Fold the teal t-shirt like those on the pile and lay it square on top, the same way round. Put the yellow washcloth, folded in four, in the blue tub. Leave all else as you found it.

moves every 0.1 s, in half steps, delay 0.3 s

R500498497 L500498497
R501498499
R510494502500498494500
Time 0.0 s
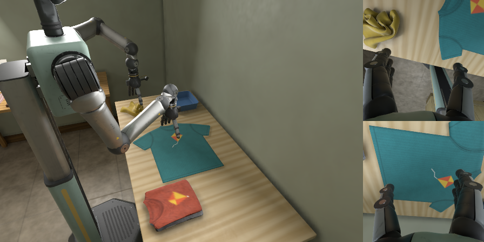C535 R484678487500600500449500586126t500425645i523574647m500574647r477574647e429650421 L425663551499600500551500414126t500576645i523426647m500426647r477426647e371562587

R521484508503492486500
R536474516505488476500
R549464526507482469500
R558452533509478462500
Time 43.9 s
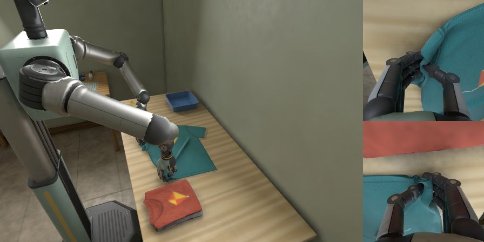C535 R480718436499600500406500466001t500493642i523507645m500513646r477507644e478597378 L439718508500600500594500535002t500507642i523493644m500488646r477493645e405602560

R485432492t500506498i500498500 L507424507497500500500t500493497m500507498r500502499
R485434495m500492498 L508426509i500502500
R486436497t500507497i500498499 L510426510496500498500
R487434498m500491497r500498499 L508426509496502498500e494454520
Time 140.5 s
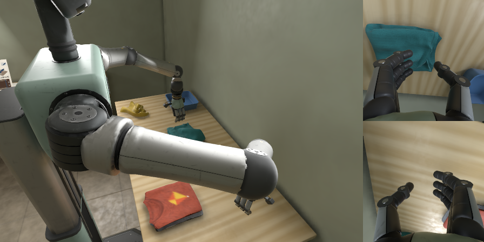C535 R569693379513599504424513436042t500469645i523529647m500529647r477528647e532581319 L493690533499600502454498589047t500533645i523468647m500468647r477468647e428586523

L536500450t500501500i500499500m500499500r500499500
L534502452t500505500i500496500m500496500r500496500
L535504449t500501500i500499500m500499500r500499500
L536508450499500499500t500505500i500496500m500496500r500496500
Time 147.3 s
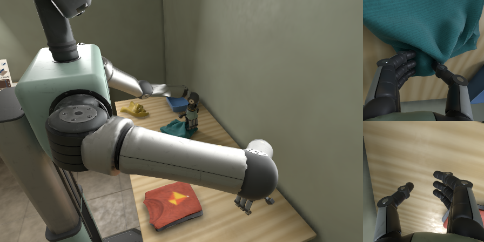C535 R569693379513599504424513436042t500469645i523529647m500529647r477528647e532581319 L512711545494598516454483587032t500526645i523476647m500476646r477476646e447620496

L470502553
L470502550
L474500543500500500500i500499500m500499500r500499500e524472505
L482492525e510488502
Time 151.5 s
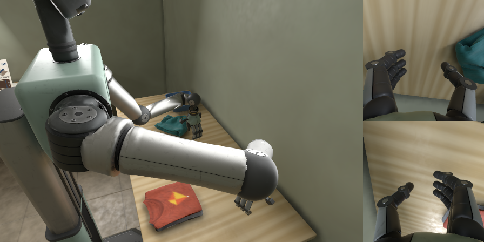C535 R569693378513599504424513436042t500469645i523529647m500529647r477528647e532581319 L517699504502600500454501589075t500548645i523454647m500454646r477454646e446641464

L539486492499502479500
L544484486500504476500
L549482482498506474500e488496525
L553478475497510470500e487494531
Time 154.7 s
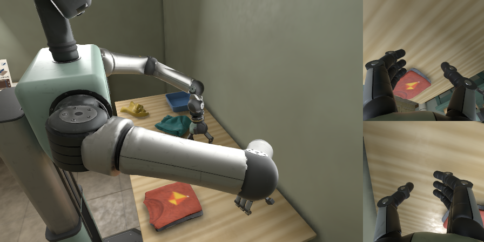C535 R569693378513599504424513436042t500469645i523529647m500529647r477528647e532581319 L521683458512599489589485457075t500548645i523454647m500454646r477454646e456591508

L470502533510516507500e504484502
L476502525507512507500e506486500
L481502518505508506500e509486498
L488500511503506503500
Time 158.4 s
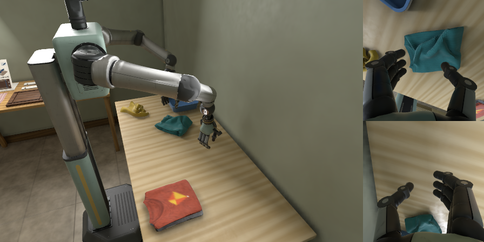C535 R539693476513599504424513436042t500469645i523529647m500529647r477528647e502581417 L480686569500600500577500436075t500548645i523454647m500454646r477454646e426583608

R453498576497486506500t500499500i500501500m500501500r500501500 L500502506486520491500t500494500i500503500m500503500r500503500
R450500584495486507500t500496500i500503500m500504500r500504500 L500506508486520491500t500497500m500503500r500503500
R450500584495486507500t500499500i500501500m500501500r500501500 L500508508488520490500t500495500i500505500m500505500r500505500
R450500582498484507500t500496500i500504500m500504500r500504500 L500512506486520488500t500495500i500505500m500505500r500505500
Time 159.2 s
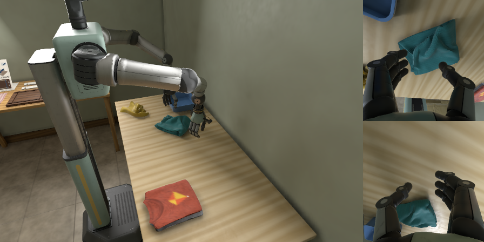C535 R523694505505600502435505424050t500465645i523534647m500533647r477534647e500584444 L481689572510598483559481421063t500541645i523460647m500460646r477460646e415584615

R452508575498488504500t500498500i500501500m500501500r500501500 L499522501485520490500t500495500i500505500m500505500r500505500
R452518575499488501500t500495500i500504500m500504500r500504500 L499526501486520491500t500495500i500505500m500505500r500505500
R455528575500490500500t500499500i500501500m500501500r500501500 L499528499488520490500t500495500i500505500m500505500r500505500
R459534565501492499500t500496500i500504500m500504500r500504500 L499532496490516493500t500495500i500505500m500504500r500505500
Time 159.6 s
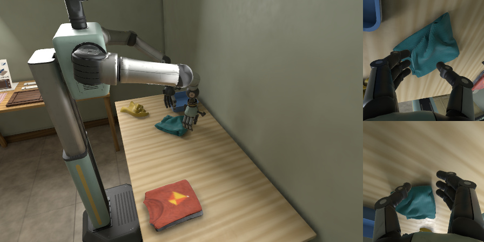C535 R513695522500600500444500417056t500463645i523536647m500536647r477536647e494587462 L481693572513595471544468416052t500536645i523465647m500466646r477465647e411587616

R462534557501492499500t500499500i500501500m500502500r500501500 L500536494493510495500i500502500m500502500r500502500
R471528543501494499500t500495500i500505500m500505500r500504500 L500536492497504497500t500499500i500501500r500501500
R479518530501496499500t500493500i500507500m500507500r500507500 L499530493t500498500i500502500m500501500r500501500
R488508514t500490500i500509500m500509500r500509500 L499518493t500499500i500501500
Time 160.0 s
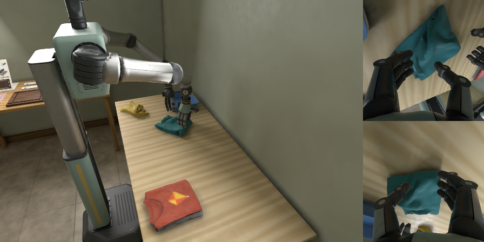C535 R503702538500600499450499414061t500460645i523539647m500539647r477539647e482593479 L481700572514591461530458414042t500531645i523471647m500471647r477471647e411591614

R496502501500498500500
R499498496
hold
hold
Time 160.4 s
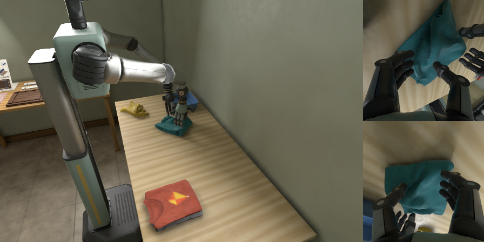C535 R500705544500600500452500412076t500453645i523546647m500546647r477546647e476596484 L481706571514591460529458414040t500530645i523472647m500472647r477472647e412594613

hold
R499496493
R500496492
hold
hold
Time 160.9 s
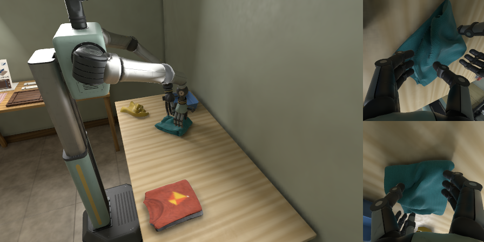C535 R500705544500600500453500412081t500449645i523548647m500548647r477548647e476595484 L481705571514591460529458414040t500530645i523472647m500472647r477472647e412594613

hold
L499498499
Re490514501
Re487522498
Re487524501
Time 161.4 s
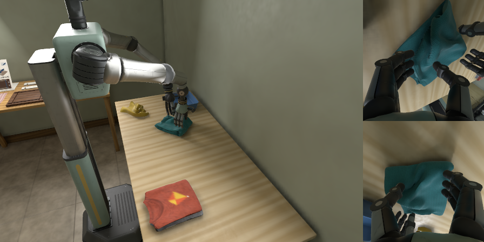C535 R500705544500600500453500412081t500449645i523548647m500549647r477548647e477595484 L481705571514591460529458414040t500530645i523472647m500472647r477472647e412594613

Re486522502
Re486522502
hold
Re489518500
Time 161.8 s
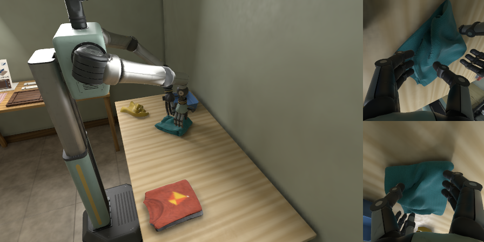C535 R500705544500600500453500412081t500449645i523548647m500549647r477548647e475600483 L482706571514591460529458414040t500530645i523472647m500472647r477472647e412594613

hold
Re490520495
Re490522493
Re490520493
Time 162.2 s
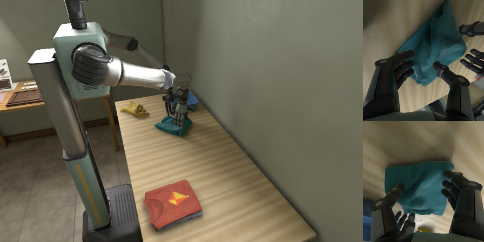C535 R500705544500600500452500412081t500449645i523548647m500549647r477548647e474604482 L481705571515591460529458414040t500530645i523472647m500472647r477472647e412594613

Re492518494
Re492520491
Re492522491
Re490524490
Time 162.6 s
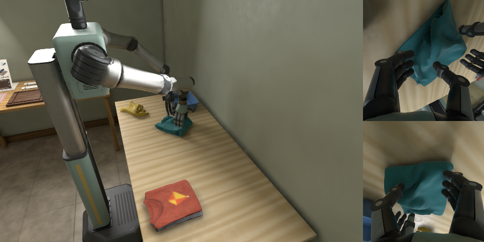C535 R500705544500600500453500412081t500449645i523548647m500549647r477548647e473609479 L482705571515591460529458414040t500530645i523472647m500472647r477472647e412594613

Re488526490
Re483528488
Re482528489
R497504494
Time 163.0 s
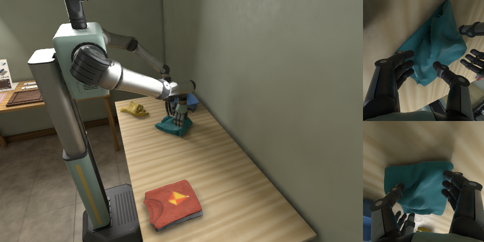C535 R500705544500600500453500412081t500449645i523548647m500549647r477548647e471615476 L481706571514591460529458414040t500530645i523472647m500472647r477472647e412594613

R499510496
R499518496
R497524497
R496528496
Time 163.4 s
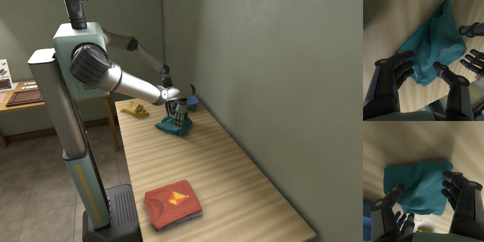C535 R500706544500600500453500412081t500449645i523548647m500549647r477548647e469619474 L481705571515591460529458414040t500530645i523472647m500472647r477472647e412594613

R497526494
R497520494
R497512497
R497506497
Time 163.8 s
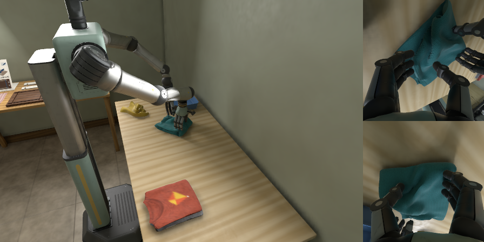C535 R500712543500600500453500412081t500449645i523548647m500549647r477548647e468619475 L482706571514591460529458414040t500530645i523472647m500472647r477472647e412594613

hold
hold
hold
R499500496
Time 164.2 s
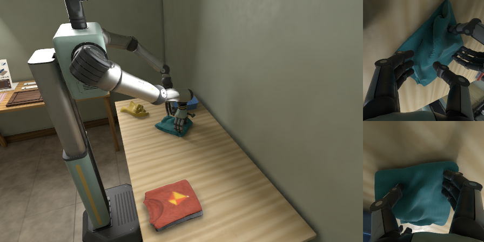C535 R500715543500600500453500412082t500449645i523548647m500549647r477548647e467619476 L482705571515591460529458414040t500530645i523472647m500472647r477472647e412594613

R499502496
R497502497t500500499
R497502497
R497502497
R497502497
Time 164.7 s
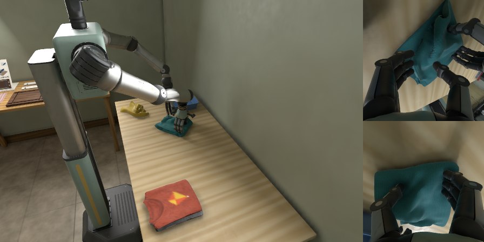C535 R500715543500600500453500412082t500449645i523548647m500549647r477548647e467619476 L482705571515591460529458414040t500530645i523472647m500472647r477472647e412594613

hold
R497500494
R497502494i500501499
hold
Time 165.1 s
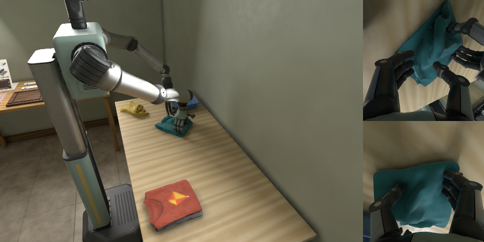C535 R500716544500600500453500412082t500449644i523549647m500549647r477549647e467619476 L482705571515591460529458414040t500530645i523472647m500472647r477472647e412594613

Rt500501501r500501500
R497500497
hold
hold
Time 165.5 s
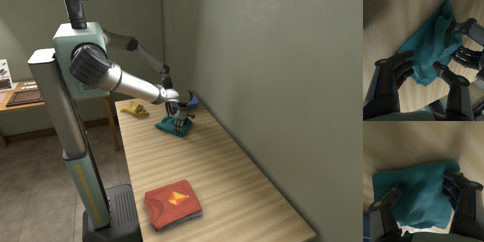C535 R500717543500600500453500412082t500449644i523549646m500549647r477549647e467619476 L482705571515591460529458414040t500530645i523472647m500472647r477472647e412594613

R499502496i500500501r500500499
hold
Ri500499501
Rr500499500
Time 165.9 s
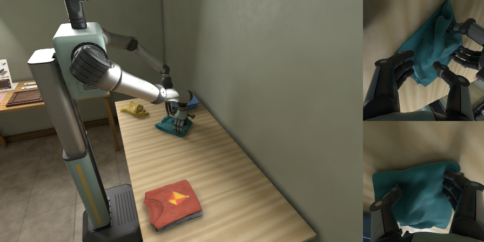C535 R500717544500600500453500412082t500450645i523550646m500549647r477550647e467618477 L481705571515591460529458414040t500530645i523472647m500472647r477472647e412594613

hold
Ri500499500
Rr500499501
L499502499
Ri500499500 L500510500
R497502494 L501518499
L500522497
Rr500499500 L499524496
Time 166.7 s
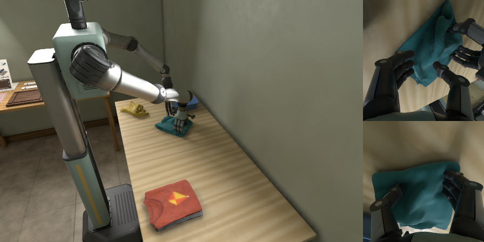C535 R500717544500600500453500412082t500450645i523549647m500549647r477549647e467618477 L482706571515591460529458414040t500530645i523472647m500472647r477472647e413594613

Ri500499500 L500522494
Rr500498500 L502516493
L502510490
L502506493
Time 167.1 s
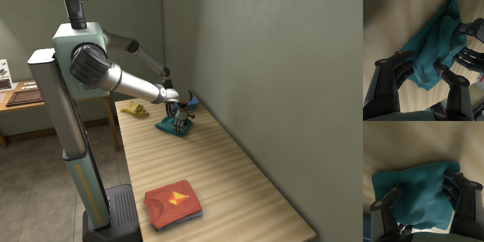C535 R500717544500600500453500412082t500450645i523549647m500549647r477549647e467618477 L482711571514591460529458414040t500530645i523472647m500472647r477472647e414597611

hold
L499498499
Rt500500499
Li500501500
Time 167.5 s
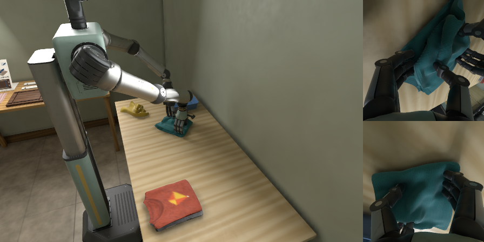C535 R500717543500600500453500412082t500450645i523549647m500549647r477549647e467618477 L482714570514591460529458414040t500530645i523472647m500472647r477472647e415599609

Rr500499500 Lt500499500r500501500
Lt500493498i500504499m500503499r500503499
Rm500499500 L499500499t500489497i500506499m500506499r500506499
Lt500487497i500507499m500507499r500507499
Rt500500501 Lt500490497i500506499m500506499r500506499
Rm500499501 Lt500492498i500506499m500506499r500506499
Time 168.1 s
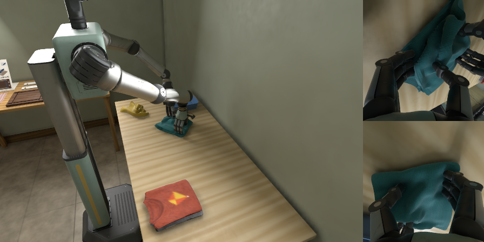C535 R500717543500600500453500412082t500449644i523549647m500549646r477549647e467618477 L482714570515591460529458414032t500525644i523475646m500474646r477475646e415599610

R497502497 Lt500494499i500505499m500506499r500505499
Rt500501501 L499500496t500495499i500504499r500504499
Lt500496500i500504500m500504500r500504500
R497502494 L499500499t500497500m500503500
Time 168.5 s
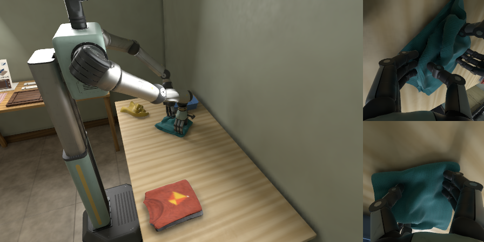C535 R500717544500600500453500412082t500449645i523549647m500549647r477549647e467618477 L482714570515591460529458414015t500514641i523482645m500482645r477482645e415599610

L500500500t500497500i500503500m500503500r500503500
Rm500500499 L499500499t500496500i500504500m500503500r500504500
Lt500497500m500503500
L499500499t500496500i500503500m500504500r500503500
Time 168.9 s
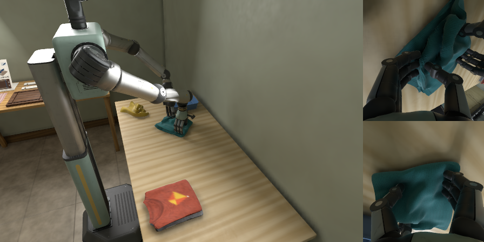C535 R500717544500600500453500412081t500449645i523549647m500549647r477549647e467618477 L482714570515591460529458414007t500511641i523486645m500485645r477485645e415599609

Li500503499r500503499
Lt500496499i500503499m500504499r500504499
L500500497t500496499i500503500m500505499
Lt500495498i500503500r500503500
L499500499
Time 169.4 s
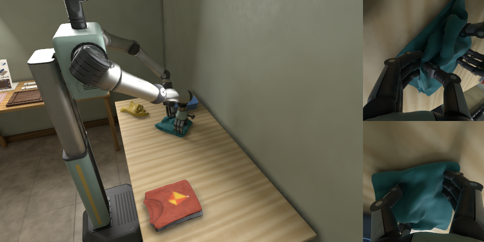C535 R500717544500600500453500412082t500449645i523549647m500549646r477549647e467618477 L482715570515591460529458414002t500508642i523490645m500488645r477489644e415599609

Rt500500499 L499500499t500495498i500502499m500506498r500502500
hold
Li500502500r500502500
Rm500499501 Lt500495498
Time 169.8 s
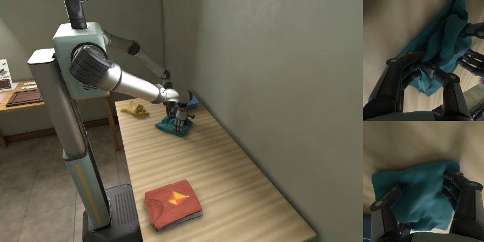C535 R500717544500600500453500412082t500450645i523549647m500549646r477549647e467618477 L482715570515591460529458414001t500507641i523493645m500488646r477492644e416599609

hold
Rt500500501r500500501 Lm500507498
Lt500494498r500501500
hold
Rr500499500 Li500501500
Lm500508498r500502500
Rt500501500 L497494500501498501500
Ri500500501 L494486503503494503500t500494497i500501499r500502499
Rr500500499 L493480510503490506500t500493497m500509497
Rm500500499 L488476514504484507500i500501500
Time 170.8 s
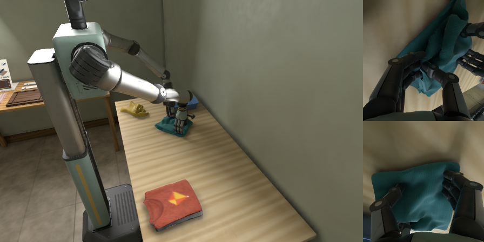C535 R500717544500600500453500412082t500449645i523549647m500549647r477549647e467618477 L482715570514591460529458414001t500506642i523496644m500487647r477495645e415599609

L487480515504482510500
Ri500499499r500499500 L487488515504482510500
L488496514504482510500i500501500
L487500515505480509500r500501500
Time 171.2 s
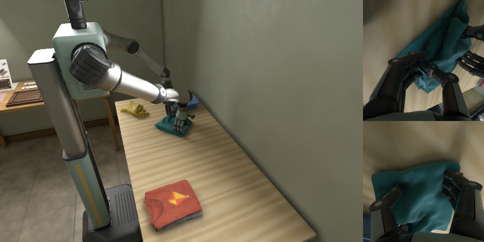C535 R500717544500600500453500412081t500450645i523549647m500549647r477549646e467618477 L480711573514592464539462416000t500505642i523497644m500487647r477496644e413596612

L485500516505480509500
L485500516504482510500
Rm500500501 L485502514502482509500m500510497
L488506511504484507500
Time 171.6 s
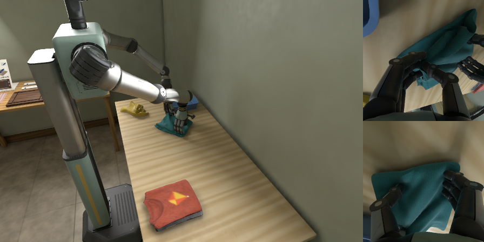C535 R500717544500600500453500412082t500450645i523549646m500549646r477549646e467618477 L478711577512594469553467422000t500505642i523497644m500487647r477496644e411596613

Ri500500501 L490508510505486506500
Rt500500501 L493508507504490504500t500493497
Rt500499500r500500501
Rm500499500 Li500501500
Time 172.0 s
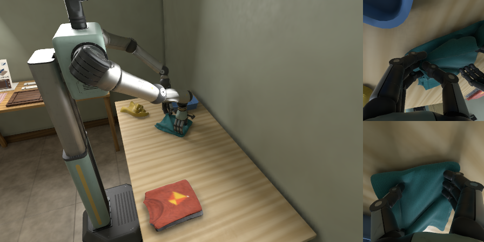C535 R500717544500600500453500412082t500450645i523549646m500549647r477549646e467618477 L475712580510596473564473429000t500506642i523498644m500488647r477497644e410597613

L499498501r500501500
hold
Lt500492496
Rt500501500 Lm500510496
L497500497503498500500
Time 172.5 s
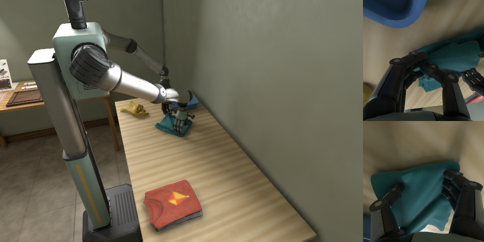C535 R500717544500600500453500412082t500449645i523549647m500549647r477548647e466618477 L475713581509596474567475430000t500506643i523498644m500488648r477497644e411597613

L495502494507498502500
L493504493508498503500t500494497i500499500m500509496r500499500
Rr500501500 L496504493507496505500t500499500i500496502m500506498r500497502
Rr500501499 L496502493507496505500t500505502i500491502m500501499r500492502
L495502494508498503500i500493502m500502499r500494502
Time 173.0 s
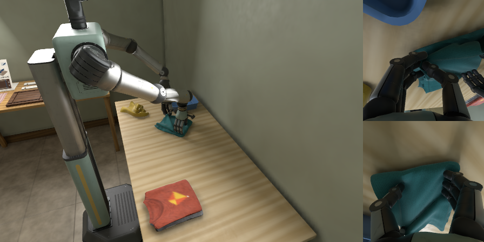C535 R500717544500600500453500412082t500449645i523549647m500549647r477548647e467618477 L474714580509597478568478431000t500506643i523498644m500488647r477497644e411597612

Ri500500499 L495500494507498502500t500508501i500492501m500499499r500493501
L497500494507498502500t500504501i500498501m500501500r500498501
L499500496508498503500t500507500i500496500m500497500r500496500
L497498497508500503500t500502500i500499500m500499500r500498500
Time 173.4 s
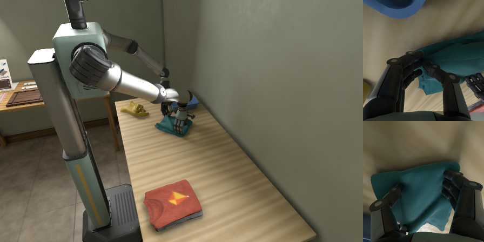C535 R500717544500600500453500412082t500449645i523549647m500549647r477549646e467618477 L473715579507598483571483431004t500512645i523490646m500489647r477491646e413598611

L497498500508500503500t500503500i500495500m500495500r500495500
Ri500500501m500500499 L497498500508500503500t500499500i500498500m500498500r500498500
Rr500500501 L496498501508500503500t500503500i500495500m500495500r500496500
Ri500499501 L496498501508500503500t500506500i500493500m500493500r500493500
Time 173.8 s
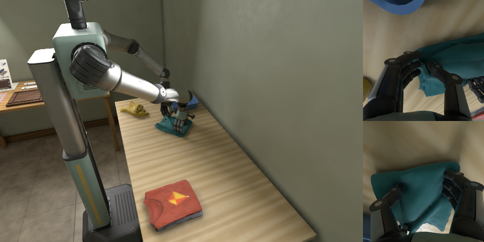C535 R500717544500600500453500412082t500449645i523549646m500549647r477549646e467618477 L473715579505599489571489431011t500516645i523487646m500487647r477487646e415598610

Lt500509500i500492500m500492500r500492500
Rm500500501 L497500500t500508499
Lt500504500
L497498497t500501500i500499500
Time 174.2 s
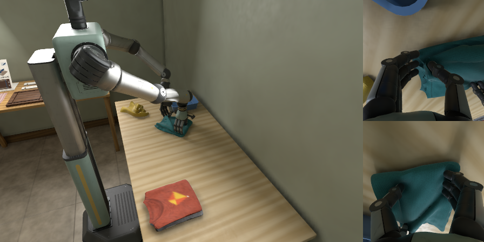C535 R500717544500600500453500412082t500449645i523549647m500549646r477549647e467618477 L472715580503600494572494430023t500521645i523480646m500480647r477480646e417598609

Lt500499500
hold
Rm500499500
hold
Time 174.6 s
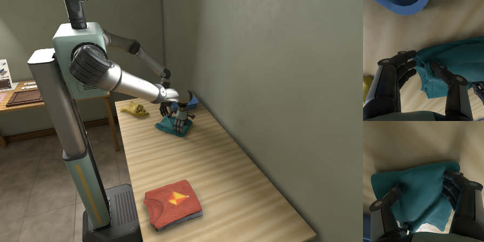C535 R500717544500600500453500412082t500449645i523549647m500549647r477549647e467618477 L472715580503600494572494430029t500525645i523477647m500477647r477477646e416598609

Rr500499499 L500498497
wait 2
L491500505503500500500
L482500516506500503500
L476500525507500505500
Rr500500501 L475498529508500503500t500501500i500499500m500499500r500499500
Rt500501501 L475492520507498502500t500499500
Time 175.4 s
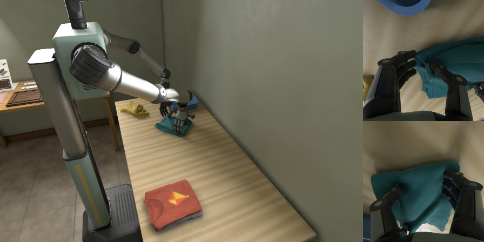C535 R500717544500600500453500412082t500449645i523549647m500549647r477549646e467618477 L471715582502600495572496430030t500525645i523477647m500477647r477477646e416597610

L480482511t500499499i500498500m500498500r500498500
L484466506501496501500t500496499m500499500r500499500
L490454501501494501500t500499499i500498500m500498500r500498500
L490448498501492501500
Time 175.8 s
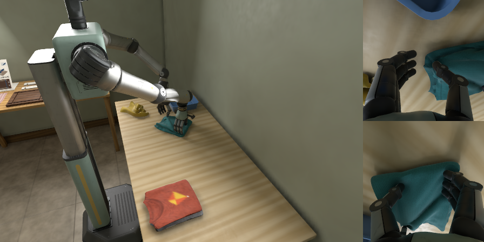C535 R500717544500600500453500412082t500449645i523549647m500549647r477549647e466618477 L466713586500600499572499431033t500528646i523477647m500476647r477476647e413596612

L489450494500490500500t500502500i500498500m500498500r500498500e492472512
L490454493500482500500i500498500m500498500r500498500
Rt500500499 L490458490500474500500t500502500
L489460488500472500500t500503500i500498500m500498500r500498500
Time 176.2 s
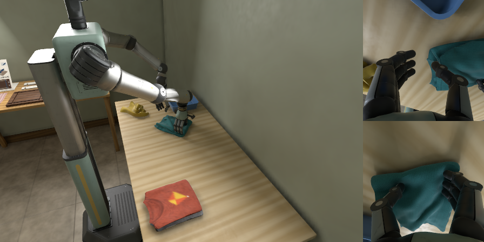C535 R500717544500600500453500412082t500450646i523549647m500549647r477549647e467618477 L464703587500600500576500435034t500527645i523475647m500475647r477475647e409590616

Ri500500499 L489462485500472500500t500502500
L491462484500472500500t500503500i500497500m500497500r500497500
Ri500501500 L491462484500472500500t500502500i500498500m500498500r500498500
R497502494t500501500 L492466483499474501500t500503500i500497500m500497500r500497500
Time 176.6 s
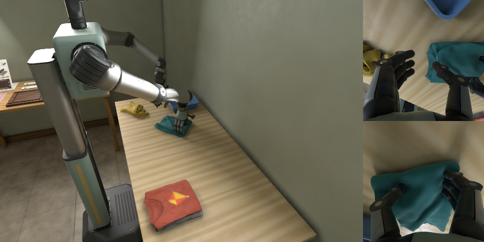C535 R500717544500600500453500412082t500449645i523548647m500549647r477549647e466618477 L462695585500600500587500452039t500529645i523472647m500472647r477473647e407587618

L492472483500478503500t500502500i500499500m500499500r500499500
L495478486501482501500t500503500i500498500m500498500r500498500
L498484489500488500500t500502500
L498490491500494500500
